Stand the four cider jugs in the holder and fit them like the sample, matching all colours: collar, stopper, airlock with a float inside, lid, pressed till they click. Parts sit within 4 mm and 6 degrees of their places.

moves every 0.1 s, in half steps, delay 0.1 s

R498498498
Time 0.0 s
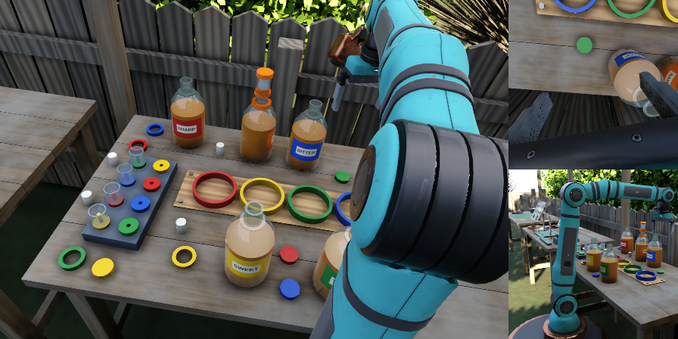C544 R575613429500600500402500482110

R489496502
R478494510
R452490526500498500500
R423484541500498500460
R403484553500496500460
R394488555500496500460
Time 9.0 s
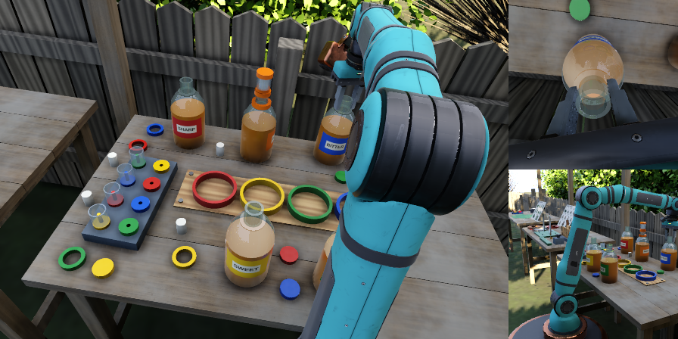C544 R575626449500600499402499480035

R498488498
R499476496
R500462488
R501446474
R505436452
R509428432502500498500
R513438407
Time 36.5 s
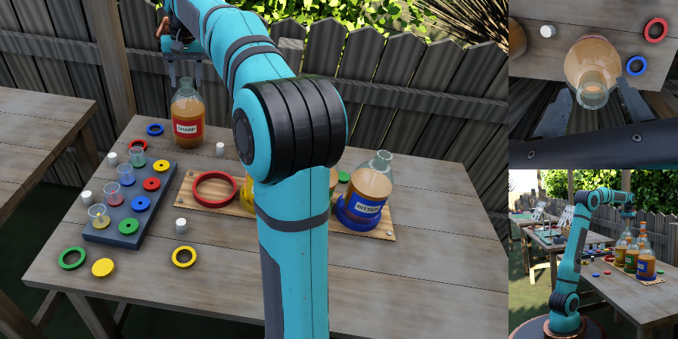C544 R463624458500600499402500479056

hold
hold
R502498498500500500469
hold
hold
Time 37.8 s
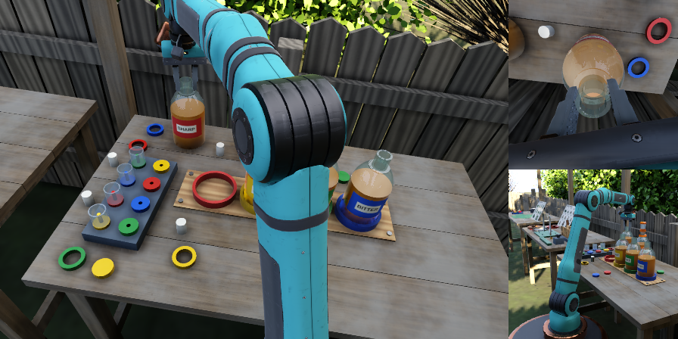C544 R463625458500600499402500479035

R530422436502504500500
R541434414502508500500
R549446393502508500500
R555466380502510500500
R561476371500510500500
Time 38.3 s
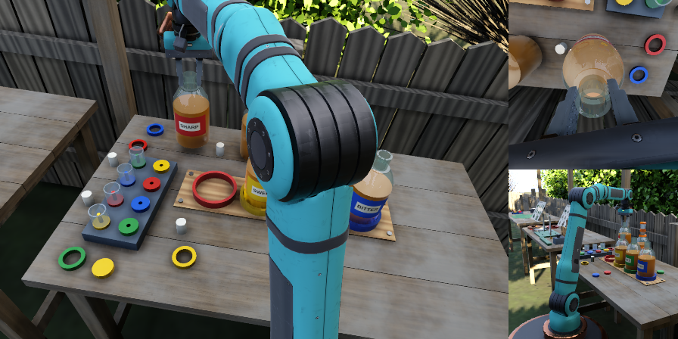C544 R469614443500600500402500482035

R562484365500510500500
R562488365500510500500
R559490369500510500500
R555494378500508500500
R548498395500508500500
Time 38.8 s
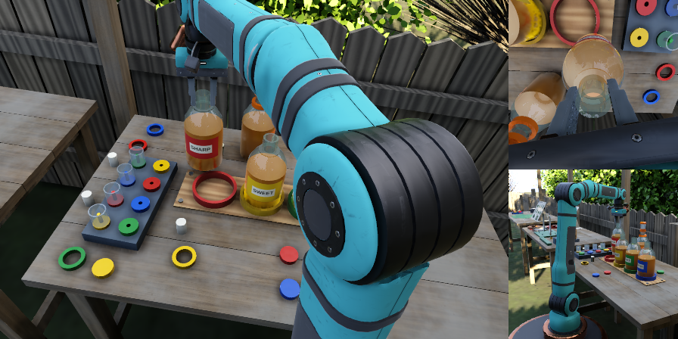C544 R481614418500600500401500489035

R538500416
R528500438500504500500
R518500461
R510496478
hold
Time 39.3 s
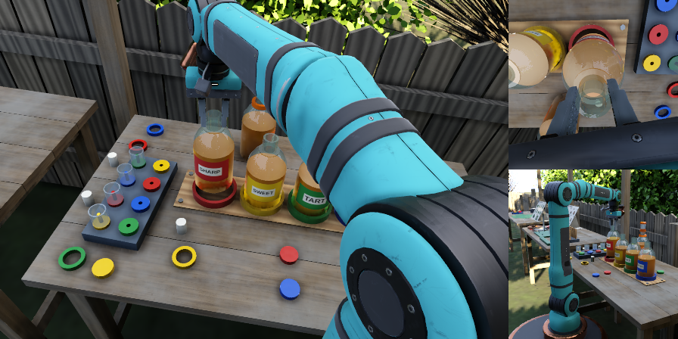C544 R487616404500600500400500492035

hold
hold
hold
R502496498
R503504496
R503510496
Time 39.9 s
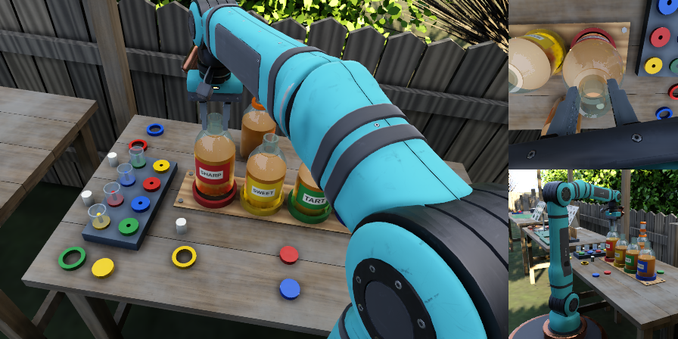C544 R487617403500600500400500492035

R501512496
R500518498
R500524498
R500524498
R503516496
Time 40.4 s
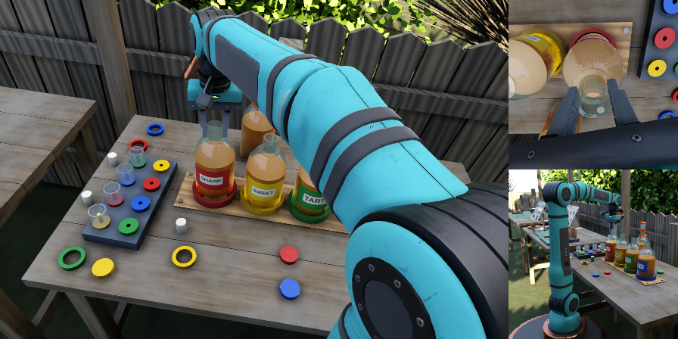C544 R487623403500600501400500492035

R503506496
hold
hold
R500494498
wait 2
R500488498
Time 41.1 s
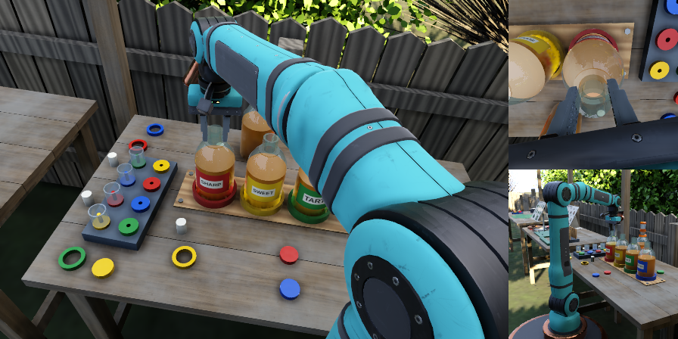C544 R487624403500600500400500492035

hold
hold
hold
R502498498500500500513
hold
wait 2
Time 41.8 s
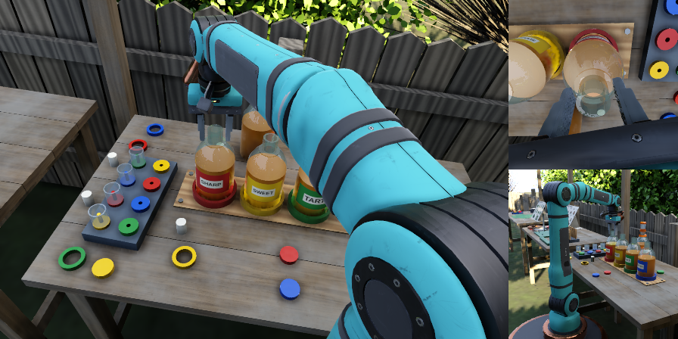C544 R487624403500600500400500492048

R500496498
R500484498
R499464496
R493440493
R479426482
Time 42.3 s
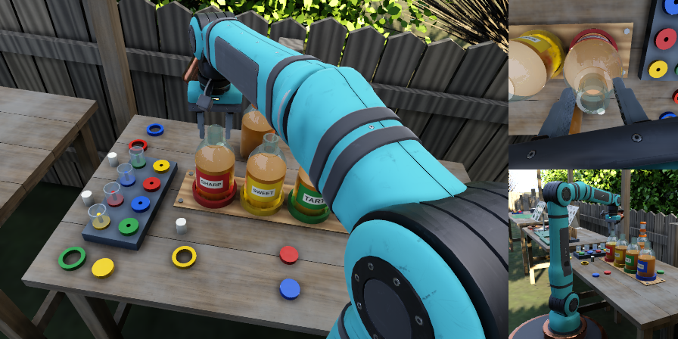C544 R487620402500600500400500492048

R457432468500498502500
R436458449
R415496433500494500500
R403532423500494500500
R395558417500494500500
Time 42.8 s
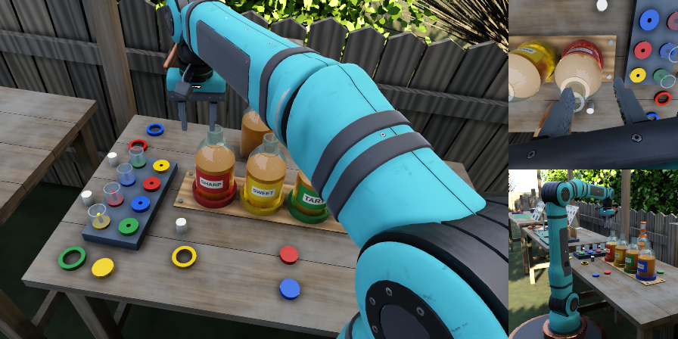C544 R475614393500600500400500490048

R393572417500494502521
R393580417500494502500
R395582417500494502500
R395584417500494502500
R395584417500494502500
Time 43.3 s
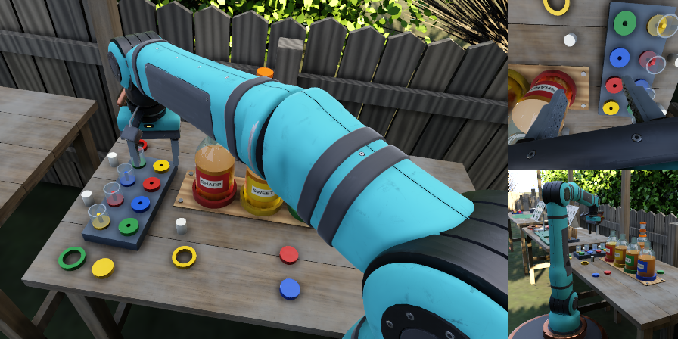C544 R454629378500600500401500486069

R395584417
R395584419500494502500
R395584419
R395584417500494502500
R395584417500494502500
